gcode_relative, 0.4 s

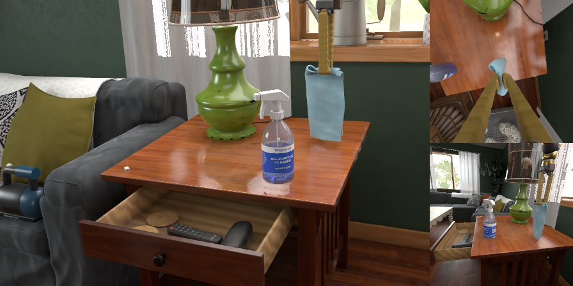R 882 588 898, 0 0 -100, 100 -9 0, 7. Camera -645 274 1188, 85 41 -33, 41 -91 -7

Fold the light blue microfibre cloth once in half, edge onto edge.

G91 G1 X-53.0 Y-13.9 Z0.2 A0.1 B-0.1 C-7.1 S37.6
